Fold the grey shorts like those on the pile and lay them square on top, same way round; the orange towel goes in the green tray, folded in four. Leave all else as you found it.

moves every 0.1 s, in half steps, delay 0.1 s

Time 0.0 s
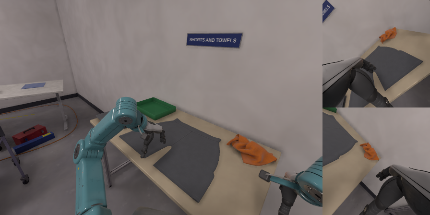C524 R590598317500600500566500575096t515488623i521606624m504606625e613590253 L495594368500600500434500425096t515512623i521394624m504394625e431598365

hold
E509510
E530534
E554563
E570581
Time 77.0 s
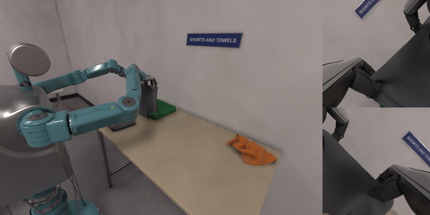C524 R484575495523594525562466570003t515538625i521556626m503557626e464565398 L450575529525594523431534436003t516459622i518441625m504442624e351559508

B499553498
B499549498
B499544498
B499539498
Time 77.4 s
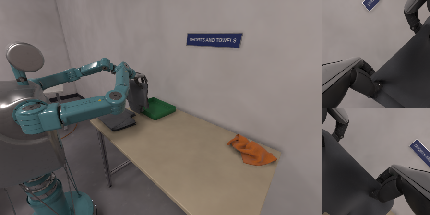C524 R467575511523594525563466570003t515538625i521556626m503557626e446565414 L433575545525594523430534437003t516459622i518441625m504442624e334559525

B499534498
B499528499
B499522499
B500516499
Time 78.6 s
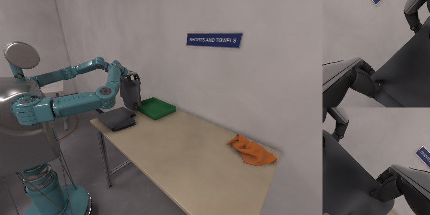C524 R453575524523594525563466570003t515538625i521556626m503557626e432565427 L420575558525594523430534437003t516459622i518441625m504442624e320559539

hold
hold
hold
hold
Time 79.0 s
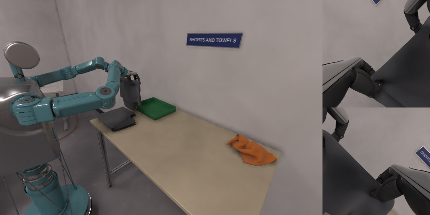C524 R453575524523594525563466570003t515538625i521556626m503557626e431565427 L419575558525594523430534437003t516459622i518441625m504442624e320559539

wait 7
R513502513503500497500 L511502514503500497500
R524506527506500494500 L524506527506500494500
R529510531507500493500 L527512529506500491500
R524512527510500493500 L523512525507500490500
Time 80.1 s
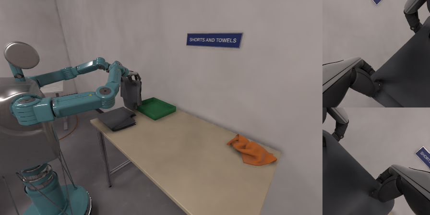C524 R455575527525593527563463569003t515538625i521556626m503557626e430565429 L422575561527593525431537438003t516459622i518441625m504441624e322560538

R519512521511500491500 L516514521510500490500
R514516514511500491500 L511516514510500490500
R506520506508500491500 L503520506507500490500
R497524497507500493500 L496526496507500490500
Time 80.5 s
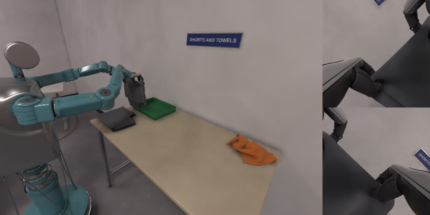C524 R460578532530589533560455566003t515538625i521556626m503557626e430568430 L426579566533589530433545441003t516459622i518440625m504441624e322564538

R489530489508500494500 L487530487508500491500
R483536483508498494500 L483536483507500493500
R481538479507500493500 L480538480504500493500e472524514
R479538479507500493500 L480538480504500493500
